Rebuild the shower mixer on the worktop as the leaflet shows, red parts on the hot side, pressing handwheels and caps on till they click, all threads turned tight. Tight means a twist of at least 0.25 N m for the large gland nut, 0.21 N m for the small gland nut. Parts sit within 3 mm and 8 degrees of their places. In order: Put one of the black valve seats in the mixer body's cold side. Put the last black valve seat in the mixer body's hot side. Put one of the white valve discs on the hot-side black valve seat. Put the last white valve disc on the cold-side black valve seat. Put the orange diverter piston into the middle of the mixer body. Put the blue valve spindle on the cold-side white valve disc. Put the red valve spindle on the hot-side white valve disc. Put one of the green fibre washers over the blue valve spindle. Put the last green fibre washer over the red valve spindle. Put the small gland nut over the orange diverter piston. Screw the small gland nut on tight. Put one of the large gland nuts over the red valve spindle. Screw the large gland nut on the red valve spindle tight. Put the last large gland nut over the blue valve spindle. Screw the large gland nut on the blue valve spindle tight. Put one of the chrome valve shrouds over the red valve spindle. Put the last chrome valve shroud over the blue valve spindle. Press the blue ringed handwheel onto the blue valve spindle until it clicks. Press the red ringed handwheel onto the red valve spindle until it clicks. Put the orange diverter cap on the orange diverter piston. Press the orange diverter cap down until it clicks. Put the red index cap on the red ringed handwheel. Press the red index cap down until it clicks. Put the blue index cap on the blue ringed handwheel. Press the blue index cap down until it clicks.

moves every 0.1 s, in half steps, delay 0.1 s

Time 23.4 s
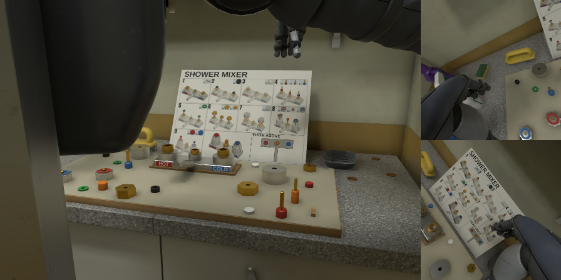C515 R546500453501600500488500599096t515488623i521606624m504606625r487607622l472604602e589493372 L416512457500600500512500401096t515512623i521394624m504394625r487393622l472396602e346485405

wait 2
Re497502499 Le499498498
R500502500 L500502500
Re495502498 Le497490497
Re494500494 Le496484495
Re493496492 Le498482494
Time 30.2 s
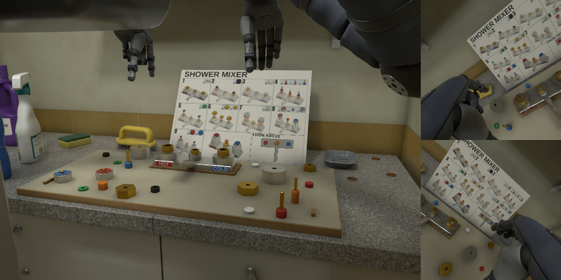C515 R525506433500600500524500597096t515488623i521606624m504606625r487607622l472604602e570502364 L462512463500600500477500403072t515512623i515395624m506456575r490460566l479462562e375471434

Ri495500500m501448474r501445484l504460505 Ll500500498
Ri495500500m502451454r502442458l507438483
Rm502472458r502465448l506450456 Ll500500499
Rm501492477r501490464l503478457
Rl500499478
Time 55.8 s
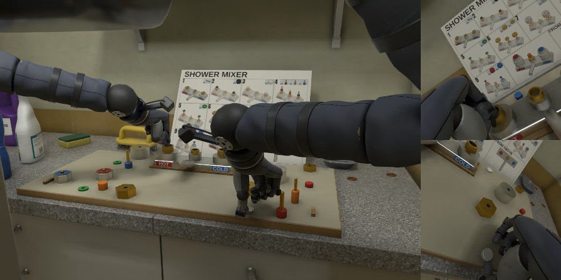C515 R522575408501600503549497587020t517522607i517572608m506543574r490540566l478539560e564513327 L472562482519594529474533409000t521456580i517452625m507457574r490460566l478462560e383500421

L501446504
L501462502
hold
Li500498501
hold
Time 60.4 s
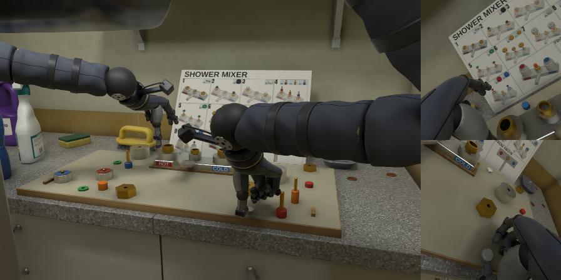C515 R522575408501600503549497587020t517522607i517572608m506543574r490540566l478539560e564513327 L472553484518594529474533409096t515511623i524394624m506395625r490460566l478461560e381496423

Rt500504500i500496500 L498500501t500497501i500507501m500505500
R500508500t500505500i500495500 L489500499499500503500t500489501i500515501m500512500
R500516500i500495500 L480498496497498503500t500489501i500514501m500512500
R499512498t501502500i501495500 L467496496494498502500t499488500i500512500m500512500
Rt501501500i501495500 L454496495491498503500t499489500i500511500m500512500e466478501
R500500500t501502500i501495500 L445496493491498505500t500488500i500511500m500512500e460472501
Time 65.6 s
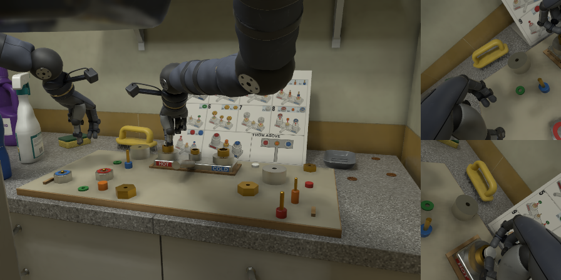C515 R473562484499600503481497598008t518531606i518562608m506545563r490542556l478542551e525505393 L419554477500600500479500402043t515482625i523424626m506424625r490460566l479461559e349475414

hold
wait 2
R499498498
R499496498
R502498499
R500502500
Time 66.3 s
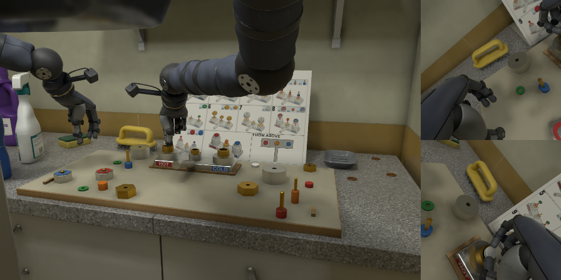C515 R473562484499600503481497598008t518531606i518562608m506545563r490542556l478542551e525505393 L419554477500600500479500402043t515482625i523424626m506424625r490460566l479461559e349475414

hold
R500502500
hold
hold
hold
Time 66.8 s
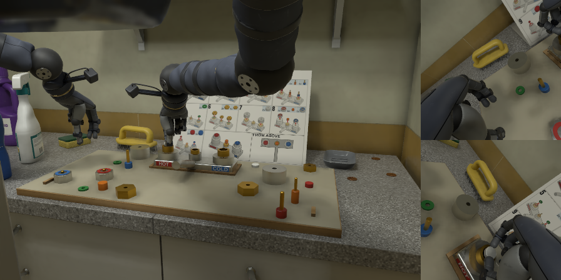C515 R473563484499600503481497598008t518531606i518562608m506545563r490542556l478542551e524505393 L419554477500600500478500402043t515482625i523424626m506424625r490460566l479461559e349475414

hold
R500504500
R500506500
R502504499
hold
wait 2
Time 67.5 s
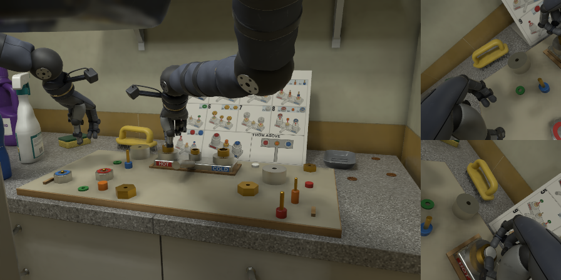C515 R473563484499600503481497598008t518531606i518562608m506545563r490542556l478542551e524505393 L419554477500600500479500402043t515482625i523424626m506424625r490460566l479461559e349475414

Rt500501499i501496498r500501500
R502500499t500500501i500499500r500500499
Rt500498500i500502500r500499500
Rt500497500i500503500r500499500
Rt500495501i500505500
Rt499495500i499505500m500499503r500500502l500499501
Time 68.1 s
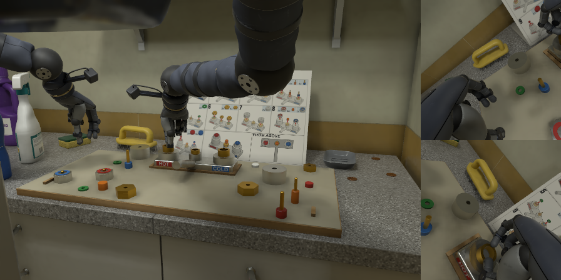C515 R474563484499600503481497598011t518528606i518564608m506545563r490541556l478542551e524505393 L419554477500600500479500402043t515482625i523424626m506424625r490460566l479461559e349475414

Rm500499506r500499504l501497503
Rm500500506r500499507l501498505
Rt499500500m500500506l500499503
Rt500501500m500500505l500500502
Rm500499504r500500502l500500502
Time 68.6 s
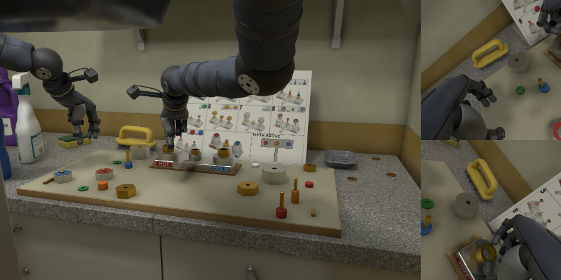C515 R474564484499600503481497598017t517525607i517568608m506544571r490540563l478539555e524505393 L419554477500600500478500402043t515482625i523424626m506424625r490460566l479461559e349475414

Rr500500502
Rr500500502
R504494501500502500500t500497500i500503500m500500501r500500502l501500502
R512484498
R534480495500506500500e534498495
R559484493500512500500l500500501e549502488
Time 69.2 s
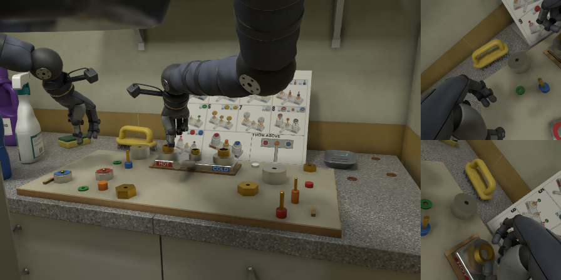C515 R475562484499600503482497598019t517523606i517571608m506543574r490540566l479539559e526505393 L419554477500600500478500402043t515482625i523424626m506424625r490460566l479461559e349475414

R579492490500514500500e556506479
R591498488500514500500
R597500488500514500500
R597500486500514500500
R597500486500514500500
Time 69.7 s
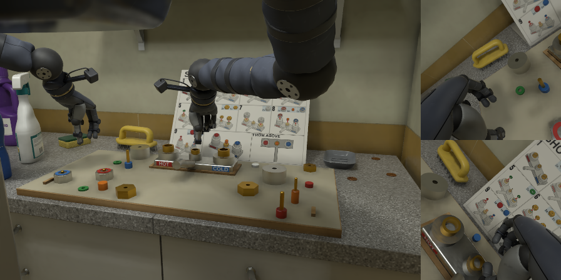C515 R496560481500600503494497600020t517522606i517571608m506543574r490540566l479539560e541506387 L419554477500600500478500402043t515482625i523424626m506424625r490460566l479461559e349475414

R597500486500514500500
R597500488500514500500
R595502489500514500500e548490473
R587520489500514500500e537492477
R571544491500514500500
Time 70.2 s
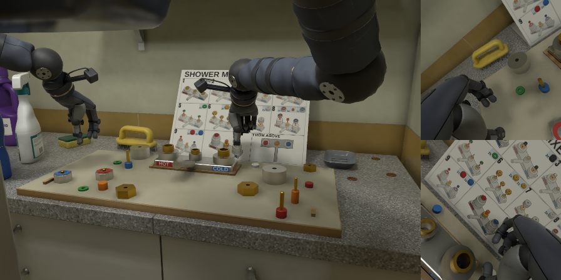C515 R522560478500600503507497600020t517522606i517571608m506543574r490540566l479539560e554506378 L419554477500600500478500402043t515482625i523424626m506424625r490460566l479461559e349475414

R546562493500514500500
R520560497499516498500
R504546499499512498500
R498524501502506499500
R499510498500504500500
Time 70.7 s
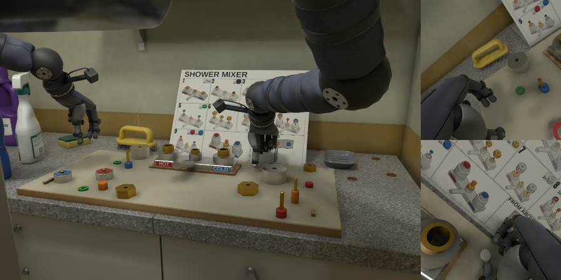C515 R533573476501600503520497598020t517522606i517571608m506543574r490540566l479539560e553508376 L419554477500600500479500402043t515482625i523424626m506424625r490460566l479461559e349475414

R499502498500502500500
hold
hold
hold
R501508502t500505500i500495500
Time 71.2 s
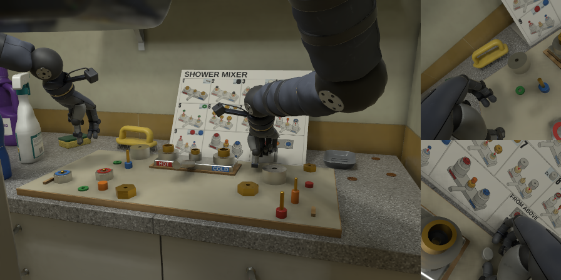C515 R533575476501600504522496598020t517522606i517571608m506543574r490540566l479539560e552509376 L419554477500600500478500402043t515482625i523424626m506424625r490460566l479461559e349475414

R501516502
R500512500i500495500
Rt500502500i501495500
R500500500i501495500
Rt501502500i501495500
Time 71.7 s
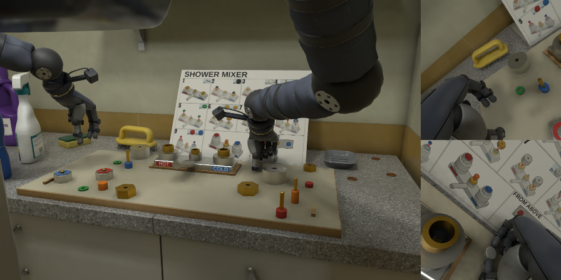C515 R533577476501600504522496598011t517528607i518564608m506543574r490540566l479539560e551509376 L419554477500600500478500402043t515482625i523424626m506424625r490460566l479461559e349475414

Rt500503500i500495500
Rt500502500i500499500
Rt500501499i500498498m500500499r500500499
Rt500504498i501496497m500500497r500500497l500500498
Rt500505497i501494496l501500497
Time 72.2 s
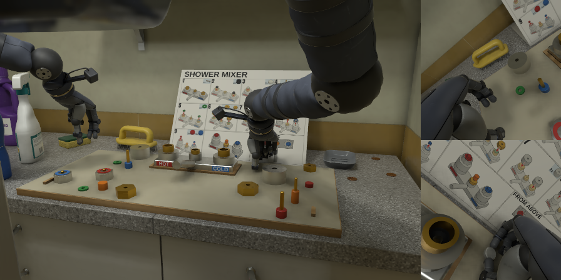C515 R533577477501600504522496598008t517529607i518561608m506543574r490540566l479539559e551509376 L419554477500600500478500402043t515482625i523424626m506424625r490460566l479461559e349475414

R500498500i501494497m500500497r500500497
R500490500t500505497i501492497m500500497r500500497l501501497
R497480499500502500500t500505498m500500497r500500497
R490466497m500500497r500500497l500500498
R477456495500504500500m500500497r500500497l500500498
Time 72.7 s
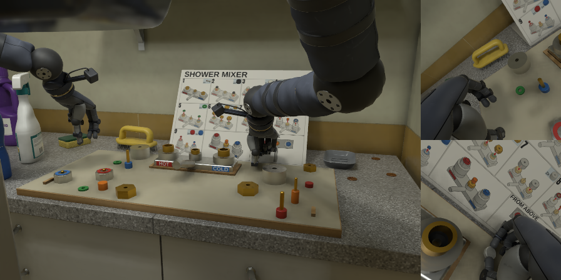C515 R533574476501600504522496597007t517531607i518561608m507544568r490540561l479540555e552509376 L419554477500600500478500402043t515482625i523424626m506424625r490460566l479461559e349475414

R457450491500506500500
R437452488m500500497r500501498l500501498e491504505
R430458486500504500500e484504508
R435466488500504500500
R447484488498504501500m500501498r499501499l500501499
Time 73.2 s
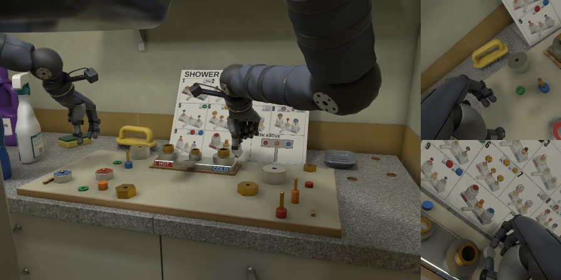C515 R519562474501600504527496596007t517530607i518561608m507544564r491541558l479541552e550510376 L419554477500600500479500402043t515482625i523424626m506424625r490460566l479461559e349475414

R461498492497504499500
R480506496500504500500
R493508498500502500500t500505497r500501499
hold
hold
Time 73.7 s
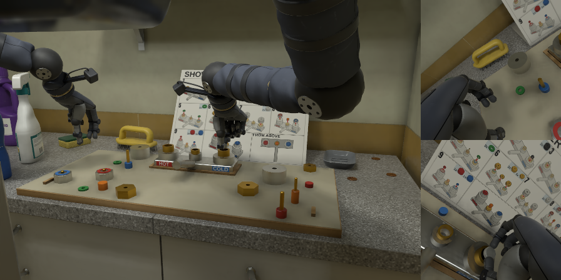C515 R512561472501600503530497595007t517530607i518561608m507545563r490542556l478542551e545512377 L419554477500600500479500402043t515482625i523424626m506424625r490460566l479461559e349475414

hold
R502502499
hold
R500504500
R500506500
hold
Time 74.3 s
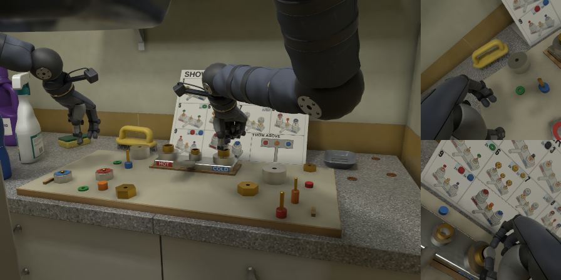C515 R512562472501600503529497596007t517531607i518561608m507545563r490542556l478542551e545512377 L419554477500600500478500402043t515482625i523424626m506424625r490460566l479461559e349475414

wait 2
R500500500
R500502500
R500504500
R500506500
R502504499
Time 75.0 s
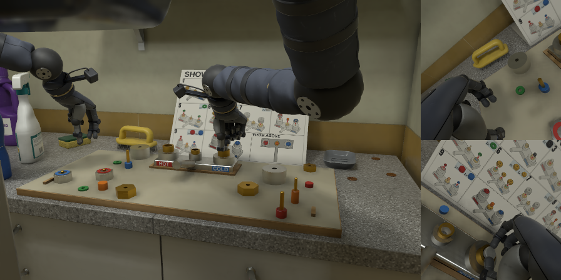C515 R512563472501600503529497596007t517531607i518561608m507545563r490542556l478542551e545512377 L419554477500600500479500402043t515482625i523424626m506424625r490460566l479461559e349475414

R503502497
hold
hold
R502502499t500504498i501494497r500501500
Rt500501499i500498499
